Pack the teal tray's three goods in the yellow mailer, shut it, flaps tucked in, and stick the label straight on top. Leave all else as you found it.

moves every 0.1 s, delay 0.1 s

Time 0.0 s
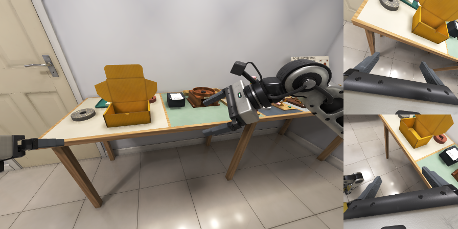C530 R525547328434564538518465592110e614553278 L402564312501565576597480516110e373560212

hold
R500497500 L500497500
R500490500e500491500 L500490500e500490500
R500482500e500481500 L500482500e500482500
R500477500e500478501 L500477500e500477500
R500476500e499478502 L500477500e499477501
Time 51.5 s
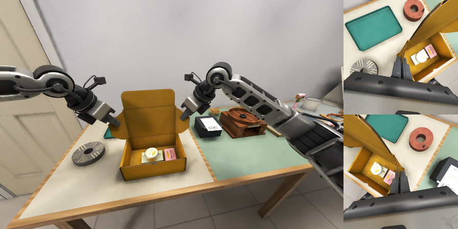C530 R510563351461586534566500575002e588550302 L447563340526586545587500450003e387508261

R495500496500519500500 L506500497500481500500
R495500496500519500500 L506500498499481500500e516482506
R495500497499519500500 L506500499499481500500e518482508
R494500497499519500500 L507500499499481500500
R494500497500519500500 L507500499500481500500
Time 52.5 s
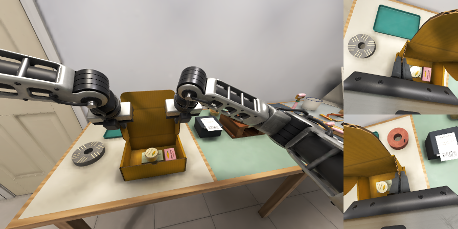C530 R505563346491582556599500516002e576546308 L454563338490582556598500517003e403493267

R501504492507501501500e507496498 L503505493507498501500
R501505492505499501500 L502505492505501501500
R501506492504499501500 L502506492503501501500
R501507492502499500500 L502507492502501500500
R501508491501499500500 L502508492501501500500
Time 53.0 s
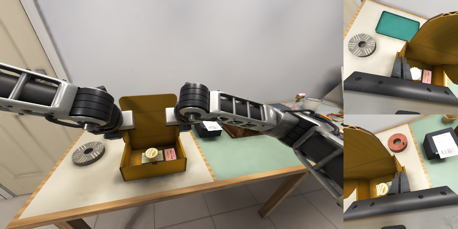C530 R506565342491574567599501513002e580545307 L455565334487574566598499521003e405492268

R501509492500499500500 L502509492500501500500
R501510492499499500505 L502510492500501500505e502500502
R501510492499499499500 L502511492499501500500
R501510493 L501511492
R501511493498499499500 L501511492498501500500
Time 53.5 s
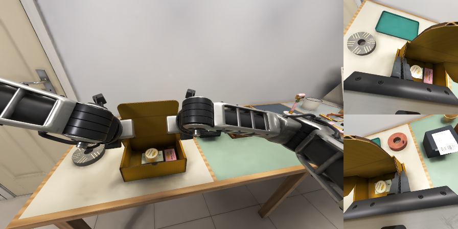C530 R506568339490571569599501514003e581547307 L455568330487571569598499520003e405492268

R501511494498499499500 L501511493
R501510495 L501510494498501501500
R501508497498499499500 L501509496
R500506498
hold
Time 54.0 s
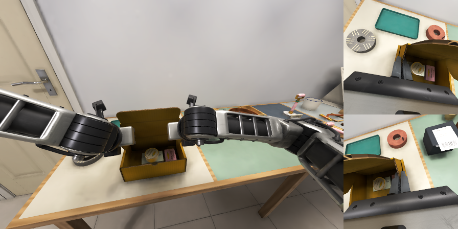C530 R507571336489571570599501515003e583549306 L456571328487571569598499519003e405493269

hold
hold
L500500501500500500500
hold
hold
hold
L500500500
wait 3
L500500500500500500516
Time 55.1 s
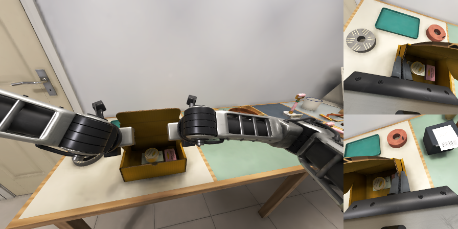C530 R507571336489571569599501515002e583549306 L456571327488571569598499518003e405493269

hold
hold
hold
L500500499
L501497495498500500500
L502493490
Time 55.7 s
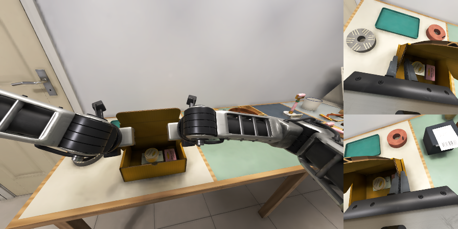C530 R507571336489571569599501515002e582549306 L456571327488571569598499518019e405493269

L502486484
L502483481499500499500
L500485483496500493500
L499489487493499487503e475502476
L497494491490498481500e469511475
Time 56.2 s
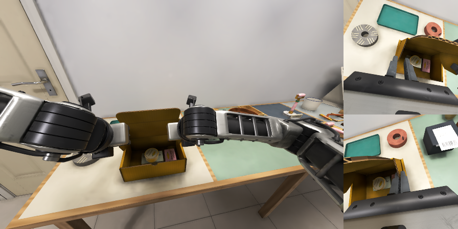C530 R507571336489571569599501515002e582549306 L456564318493576565598493519019e401490262

L497497494488498476503e465520475
L496498496487498474500e465527476
L496498496486498474500
L497497496486497475500
L497497496487497475504
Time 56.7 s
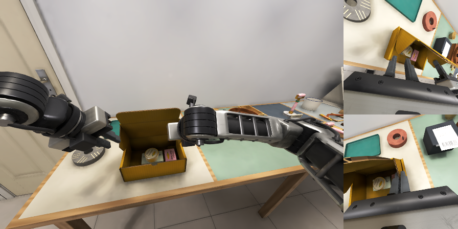C530 R507571336489571569599501515002e583549306 L454562315527585546586457529023e383501249

L497496496487498475500
L497495497487498474500
L498494498487498474500
L498494499486498475503
L498493501486498475500
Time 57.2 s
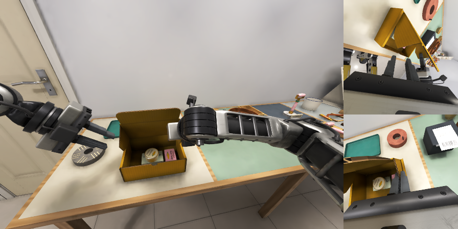C530 R507571336489571569599501515002e583549306 L453559313564572528556432546030e374517242

L499492502487498475500
L499490504487497475500
L499489507487497475500
L500488509487498475500
L500487511487498474500
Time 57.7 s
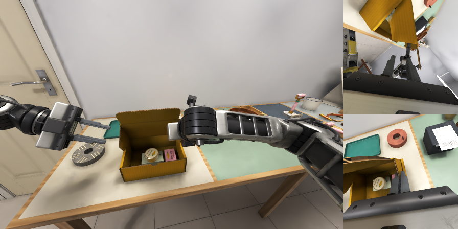C530 R507571336489571569599501515002e582549306 L452554316590541518520428566030e372527241

L501487511486498474500
L500488511487498476500e503510511
L500490510490498480500
L501492508492498485500
L505495506495499492500
